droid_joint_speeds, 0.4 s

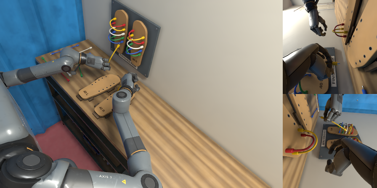R joints 56 54 -75 110 -18 -33 39, 631 5 136, 86 -1 -50, 19 93 30, 8, tips 17 29 108, 25 64 109, 6 44 75, -13 40 67. L joints -2 40 -10 126 42 -32 -56, 601 221 106, 86 7 -51, -26 92 -30, 0, tips 18 -38 108, 24 -51 109, 6 -45 63, -14 -44 56. Torso joints 617. Base. Camera 166 -424 779, 51 42 -75, 75 -65 15

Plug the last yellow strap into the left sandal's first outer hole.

[0.00, 0.00, 0.00, 0.00, 0.00, 0.00, 0.00, 0.91, 0.000, 0.000, 0.000, 0.000, 0.000, 0.000, 0.000, 0.000, 0.000, 0.000, 0.000, 0.000, -0.03, -0.02, -0.04, -0.05, -0.02, 0.08, -0.04, 1.00, 0.000, 0.000, 0.000, 0.000, 0.000, 0.000, 0.000, 0.000, 0.000, 0.000, 0.000, 0.000, 0.000, 0.000, 0.000, 0.000]
